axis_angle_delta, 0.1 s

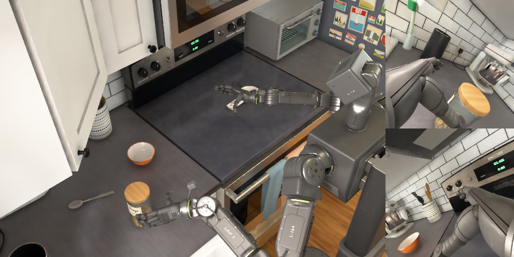R 617 19 177, 22 95 -24, 95 -14 29, 81, tips 13 -31 89, 17 110 90, 3 111 91, -11 111 88, -25 104 72. L 398 562 174, 95 5 -31, 5 -100 0, 81, tips 12 31 89, 17 -110 89, 3 -111 91, -11 -111 88, -26 -105 70. Camera -360 982 1293, 57 -46 -68, -66 -75 -4

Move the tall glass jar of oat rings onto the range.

right position: 0.3 -0.2 -1.2; rotation: 0.40 0.90 -0.17 4.5; thumb: 0.0 0.0 0.0; index: 0.0 0.0 0.0; middle: 0.0 0.0 0.0; ring: 0.0 0.0 0.0; little: 0.0 0.1 -0.1
left position: 1.0 0.0 -2.0; thumb: 0.0 -0.1 0.0; middle: 0.0 0.0 0.0; ring: 0.0 0.1 0.1; little: 0.0 0.0 -0.1
